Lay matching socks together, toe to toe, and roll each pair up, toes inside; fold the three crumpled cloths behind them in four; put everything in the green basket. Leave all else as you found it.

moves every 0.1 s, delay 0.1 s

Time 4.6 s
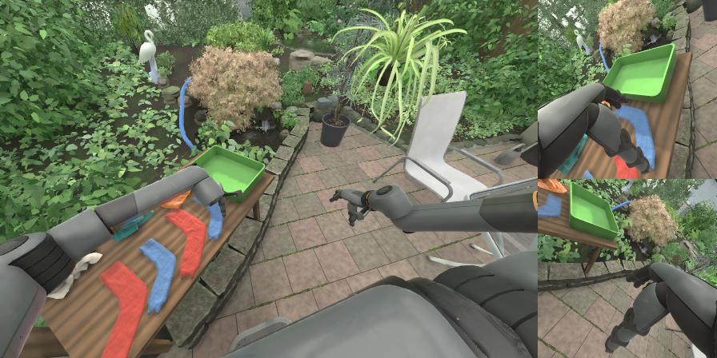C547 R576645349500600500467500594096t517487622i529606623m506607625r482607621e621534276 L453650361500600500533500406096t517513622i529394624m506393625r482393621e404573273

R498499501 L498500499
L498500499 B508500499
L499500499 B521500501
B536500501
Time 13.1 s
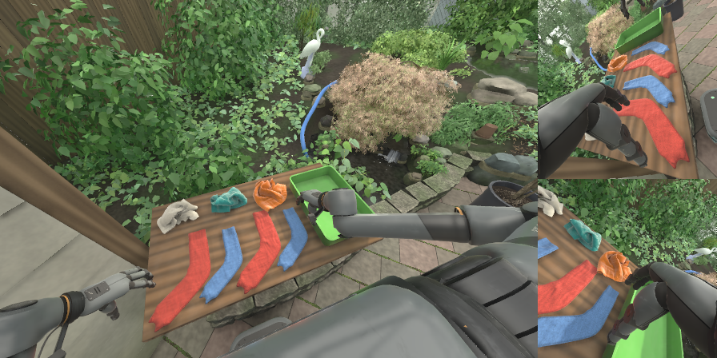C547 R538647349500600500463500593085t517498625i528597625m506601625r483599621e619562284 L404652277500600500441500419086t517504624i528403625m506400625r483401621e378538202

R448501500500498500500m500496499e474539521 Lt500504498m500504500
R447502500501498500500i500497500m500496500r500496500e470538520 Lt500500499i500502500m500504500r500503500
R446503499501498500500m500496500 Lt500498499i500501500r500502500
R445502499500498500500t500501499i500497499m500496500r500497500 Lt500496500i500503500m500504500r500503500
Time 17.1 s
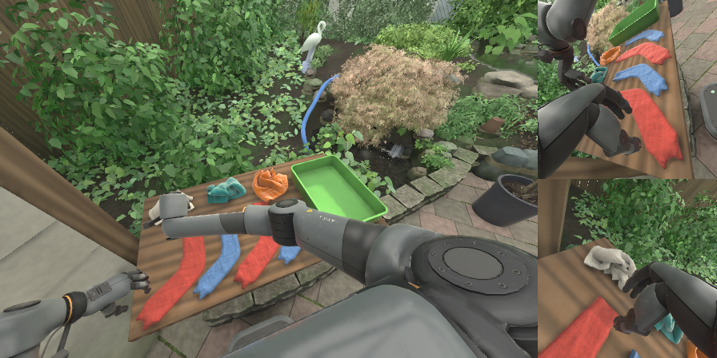C547 R416654348500600500448500586045t517516624i526577625m506577625r485578621e515589304 L404654277500600500441500419045t517484623i526423625m506423624r485422621e378539203

R500519500e501521500 L500519500e500520500
R501519500e501521501 L500519500e500519499
R501517500e502520502 L501517499e501517499
R500512500e502516502 L501511500e501512499
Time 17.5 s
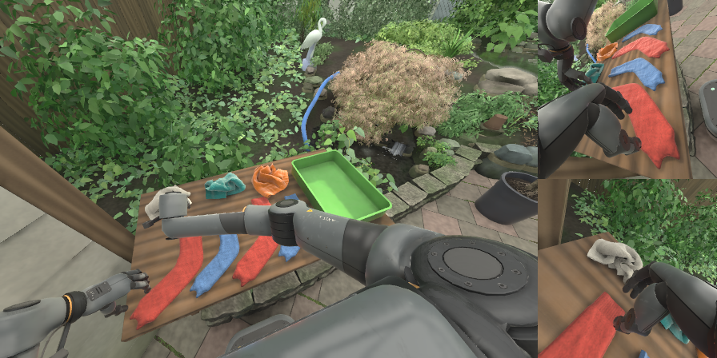C547 R416653348500600500448500586045t517516624i526577625m506577625r485578621e515589305 L404654277500600500441500419045t517484623i526423625m506423624r485422621e378539202

L500504500
hold
hold
hold
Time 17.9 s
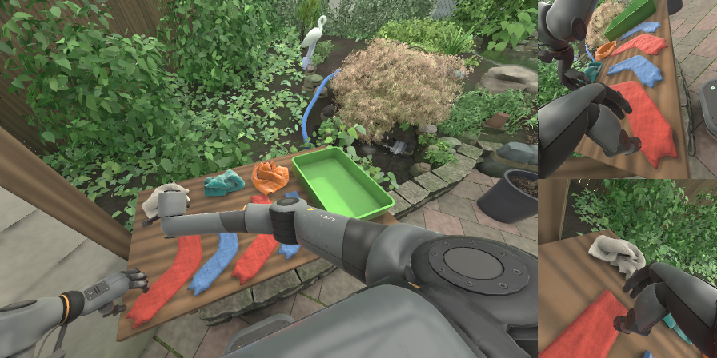C547 R416652348500600500448500586045t517516624i526577625m506577625r485578621e516588305 L404652277500600500441500419045t517484623i526423625m506423624r485422621e378537202

hold
R500508499500501500500e499499500 L500508499
R501517498500502500500e496498499 L500516497
R501522498500503500500e493497497 L500522495
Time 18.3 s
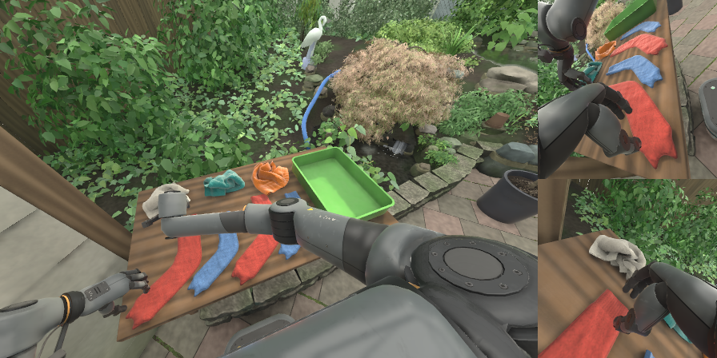C547 R416653348500600500449500586045t517516624i526577625m506577625r485578621e515588305 L404653276500600500441500419045t517484623i526423625m506423624r485422621e378538202

R500524497500504500500e491497494 L499524495
R501522498500504500500e491498494 L499523496500500501500
R501518498e492498494 L500519497
R501513500e494498496 L500512499
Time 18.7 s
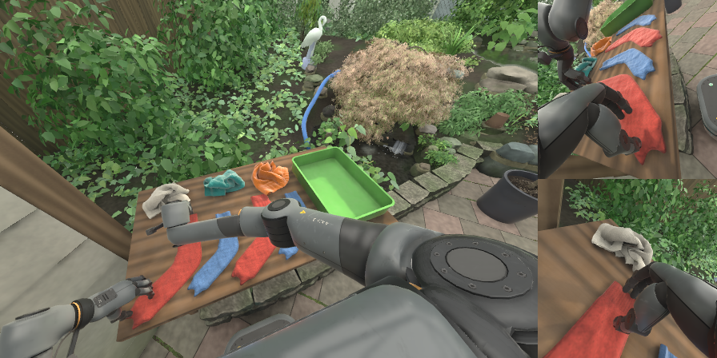C547 R416663347500600500453500588045t517516624i526577625m506577625r485578621e512587303 L403663275500600500441500419045t517484623i526423625m506423624r485422621e378546202

R500508500e495498497 L500508500
R500506500e497498498 L500506500
R500505500e497498499 L500505500
R500504499e498498499 L500503500
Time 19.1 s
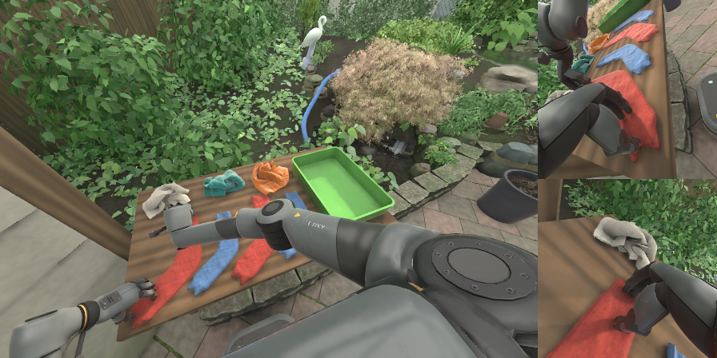C547 R416667347500600500454500589045t517516624i526577625m506577624r485578621e509586302 L403667274500600500441500419045t517484623i526423625m506423624r485422621e377550203

R500505499499501500500t500501500e498498499 L500504500
R500506500e499498498
Re500500498
Lm500499500
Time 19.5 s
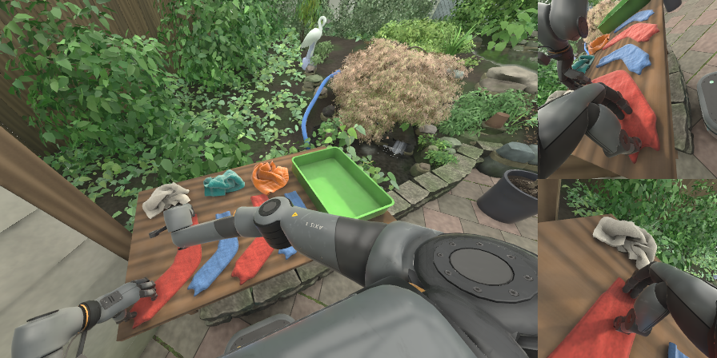C547 R415667347499600500454500589045t516516624i526577625m506577624r485578621e508585302 L403668275500600501441500419044t517484623i526424624m506423624r485422621e377551203

Rt501501500 Li500498500
Rt501502500i500499500r500499500 Lt500499500i500500501m500500501r500501500
R501505499t501507499i500497500m500499500r501494500 Lt500494500i500502500m500501500r501506500
Rt502517497i499491499m500496499 Lt501485498i499508499m500504499r501507500
R501505499t503529493i499484497m500492498e500498501 L500504500t502472493i499515497m500508498
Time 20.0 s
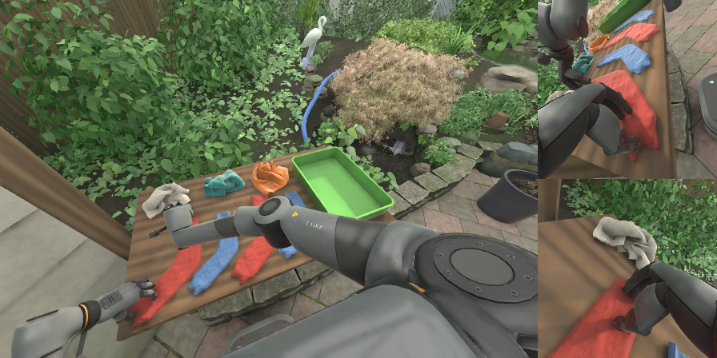C547 R416667347500600500454500589042t517518623i526576624m506577624r485575621e508585303 L403668275500600501441501419041t517482623i526424625m506424624r485425621e377551203

R501505498t504536488i498479495m500488498r500497500e500496502 L500503501t503465488i498522495m500512498r500504500
R501504497i499482495m500489498r500496500e501497503 L500503501t503472489i498519495m500511498r500505500
R501503497t501513495i499489497m500491499r501493500e501497503 L501502501t501488496i499511497m500508499r501507500
R502502497t500503500i499493499m500495500r501492500e501497503 L501501501t500497500i499507499r501507500
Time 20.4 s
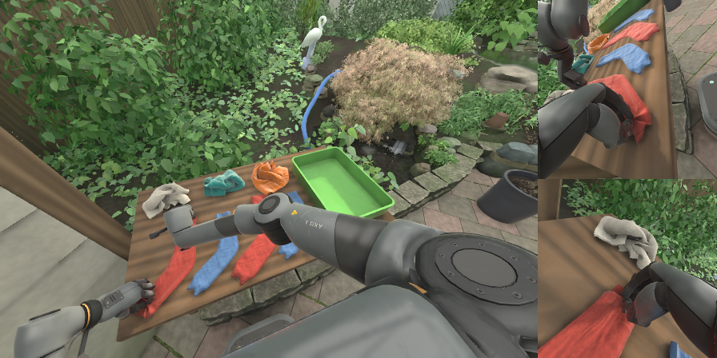C547 R416668346499600500454500589000t519549615i525561621m506564621r485570621e509584304 L404668275500600500441500419000t519454616i525439622m506436622r485431621e377551203

R502502497t499497503i500495500m500498501r501493500e501497503 L502501502t500503503i500505500m500502501r501506500
R502502497t499495504i500496500r500495500e501497503 L502501502t500504503i500503500r500505500
R502502497t499493504i500498501m500500502r500496500 L502501502t500505503i500501501m500501501r500504500
R502502497t500494503i500500501r500496500 L502501502t499505502r500504500
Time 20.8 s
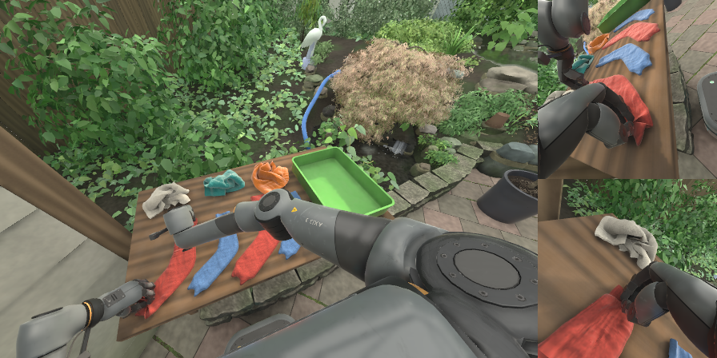C547 R416668345499600500454500589000t518545619i525558622m506562622r486562621e509582305 L404668276500600500441500419000t518457619i525443622m506438623r486439621e377552204

R502502497t500495502m500499501r500496500 L502501502t499505502i500498501m500500501
R501503497t500500501i500499500m500498500 L502502502t500498500i500501500m500502500r500502500
R501503497t500501500r500498500 L501502502t501495499i500502500
R501502497t501510496i500494498m500496499 L501501502t502485495i499507498m500504499r500501500
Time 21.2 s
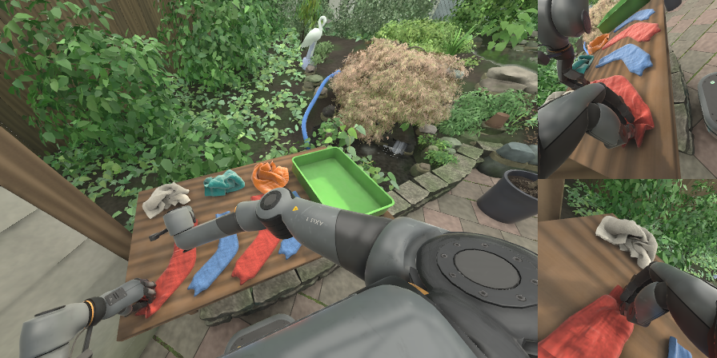C547 R417668345500600500454500589001t518541621i524558623m506560623r487557621e510582306 L405668277500600500441500419001t517460621i524444622m506440623r486442621e377552204

R501502497t502517492i499490496m500494498r500499500 L501501502t503480491i499511496m500506498r500502500
R501502498t503523488i499485494m500492497r500499500 L501502502t504475487i499515494m500508497
R501501498t503521489 L501501502t503478488m500509497r500503500
Ri499485494m500494498r500498500 Lt503480489
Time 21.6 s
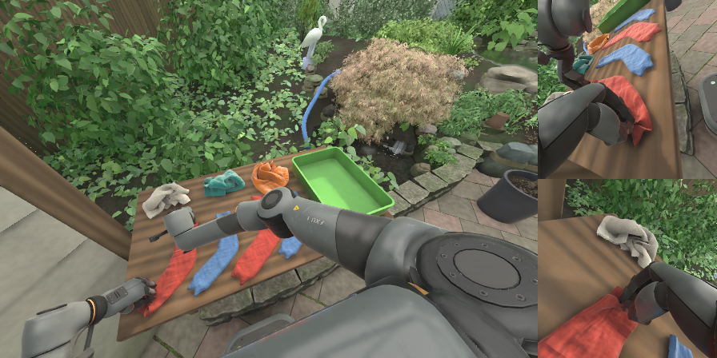C547 R417668344500600500454500589000t517548618i524555623m506556622r487556621e510582307 L405668277500600500441500419000t517454619i524446622m506442623r487444621e377552205

Rt504518490 Lt503482491i499513495r500502500
Rt504517491r500498500 Lt503483492m500508497r500502500
Rt505521489i499483493m500493498r500498500 L500502500t505477488i499516493m500510496
Rt505521488m500492497 Lt505476487i499517492m500510496r500502500
R501502499i499482492 L500502500
Rt505522487m500492496r500498500 Lt505475486m500511495
Ri498481491 Lr500501500
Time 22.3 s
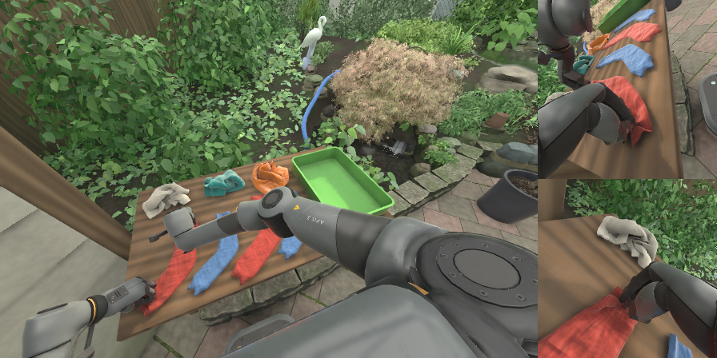C547 R417667343500600500454500589000t516549619i524555623m506555623r487553621e511582307 L405668278500600500441500419000t517453620i524446623m506443624r487447621e377552205

Li499518492
Lr500501500
Rm500491496
Lt505475486r500501500
Lm500511495
hold
Rt505523487 Lm500512495
R500502500 Lt505474485i499518491
R500498500 L500498500
R501493500r500499500 L501493500i498519491r500501500
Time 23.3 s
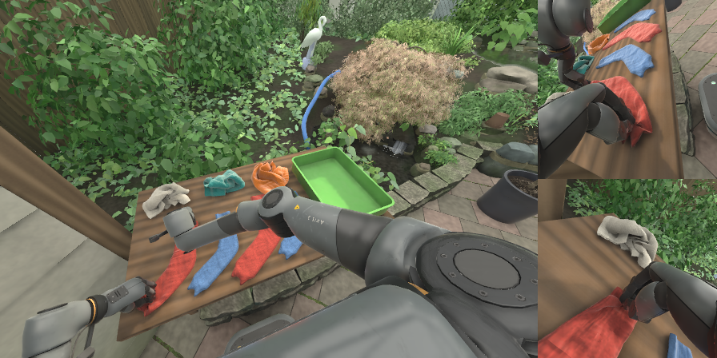C547 R417667343500600500454500589000t516549619i524555623m506554623r487551621e511582307 L405668278500600500441500419000t516453620i524447624m506444624r487449621e377552205

R502486501 L502486501
R503480501i498481491m500491496 L503480501m500512494
R503477501 L503477501
R503477501 L503476500
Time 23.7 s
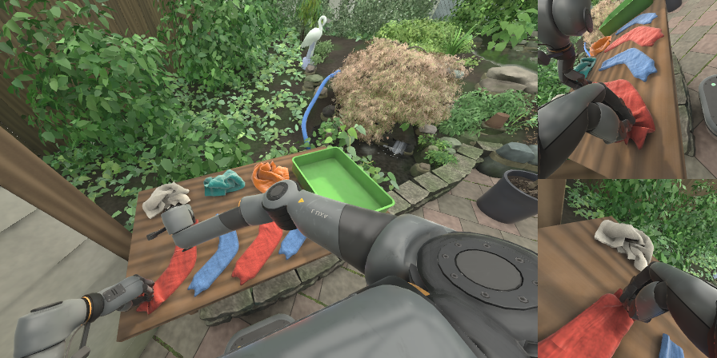C547 R418662343500600500454500589000t516549619i524555624m506554623r487551621e514579311 L406662278500600500441500419000t516452619i524446624m506444625r487450621e377547204

R504478501t506523486 L504477501
R504480501i498481491e508487512 L504479501
R506482502 L506481502
R508483503 L509483503
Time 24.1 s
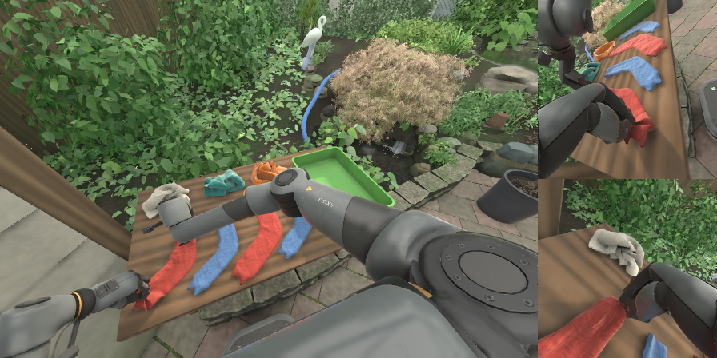C547 R420652344500600500454500589000t516549619i524555624m506554623r487551621e518575316 L408652278499600500441500419000t516452619i524446624m506444625r487450621e378538204

R513484504i498480491 L513484504
R517484506 L516484506
R520484508t506524486 L520484508
R523485508m500491495r500499500 L524484509
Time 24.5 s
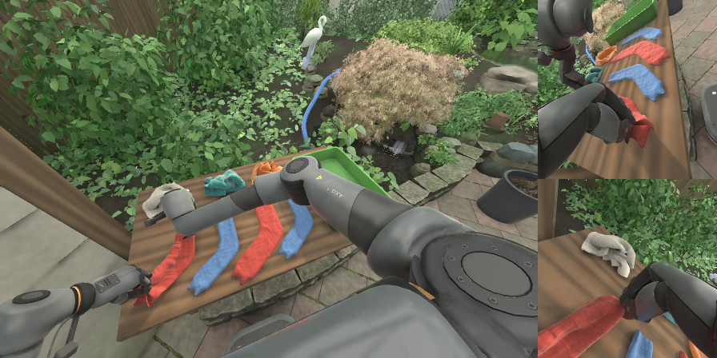C547 R425645346500600500454500589000t516549619i524554624m506554623r487551621e525571321 L413645280499600500441500419000t516452619i524447624m506444625r487450621e379534204

R526485509e526488513 L527485509
R528486510e527487512 L529486510500500499500
R529488510e527488510 L530487511
R529491510 L530489511e497494526
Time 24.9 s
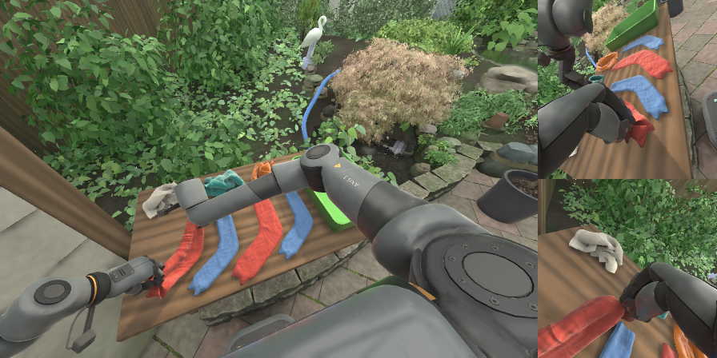C547 R436638350499600500454500589000t516549619i524554624m506554623r487550621e536566327 L424639284499600500441500419000t516452619i524447624m506444625r487450621e378531209

R523494508 L523492509e498496521
R514498505 L514497505e499498515
R508499502 L509499503
R507499502 L507499501
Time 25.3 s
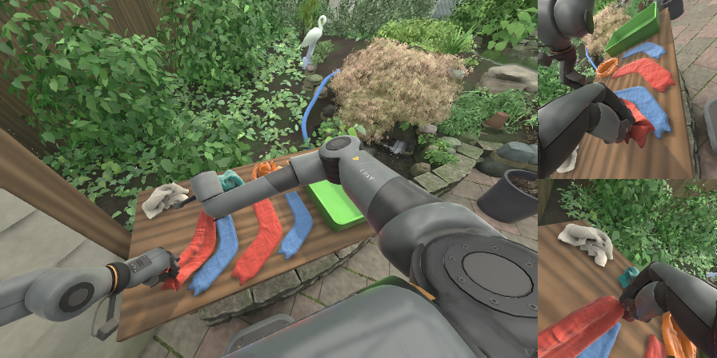C547 R445636353499600500454500589000t516549619i524554624m506554623r487550621e545563329 L433635287499600500441500419000t516452619i524447624m506444625r487450621e377529218

R507499502 L508499502
R508499503 L510499503500500499500e499509503
R508499503 L511499504e496517492
R507499503 L507499501e497523485
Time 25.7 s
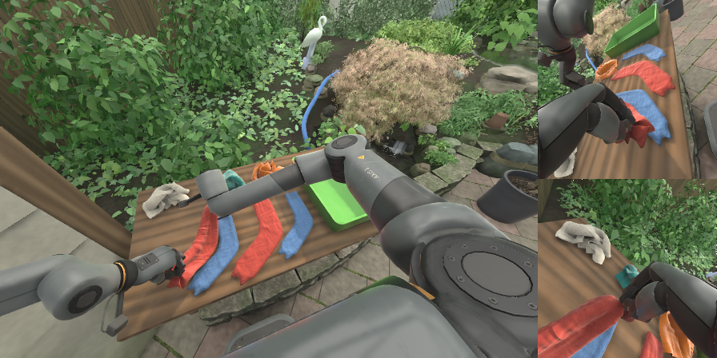C547 R449635354500600500454500589000t516549619i524554624m506554623r487550621e549562329 L437635288500600500441500419000t516452619i524447624m506444625r487450621e377530221

R506499502 L506500501500501500500e498526486
R506500501 L508501502e498530486
R507500502 L507500502500500500500e499529484
R508500503e504500500 L505499502e501528485
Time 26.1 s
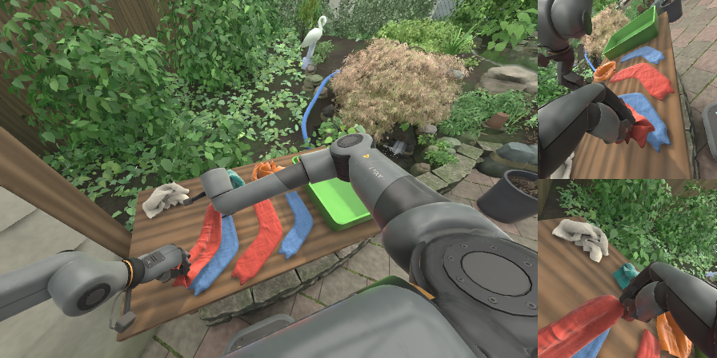C547 R452635355500600500454500589000t516549619i524554624m506554623r487550621e552562330 L441635289500600500440500420000t516452619i524447624m506444625r487450621e376541215

R507500502 L507499503e502528488
R506500502 L506499503e504530488
R507500502 L505499502501499501500e504526488
R507500502 L505499502e504521492
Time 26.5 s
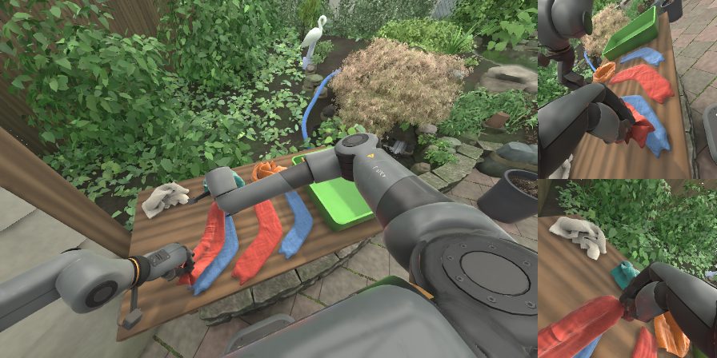C547 R454635356500600500454500589000t516549619i524554624m506554623r487550621e554562330 L443635290500600499441500419000t516452619i524447624m506444625r487450621e376554209

R507501502 L507500503e504521496
R512500504 L513500504e508533496
R524501507 L524501507e518558495
R535501510 L535500510e531576500
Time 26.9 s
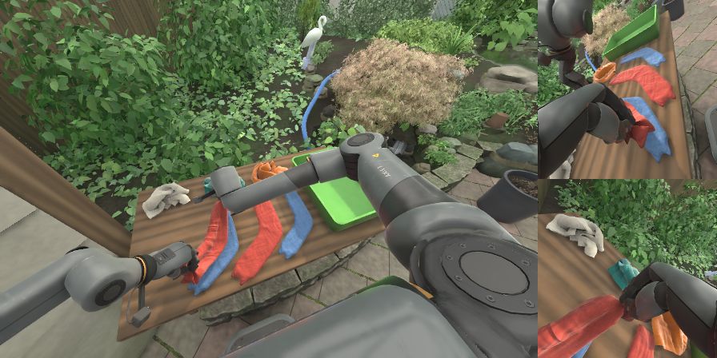C547 R458635357500600500454500589000t516549619i524554624m506554623r487550621e558561329 L447635291500600500442500419000t516452619i524447624m506444625r487450621e379565206

R541500512 L540500512500500500500e540575507
R543501512 L542500513e543564513
R542502512 L542501512e545553516
R540501512 L542501511e544543518
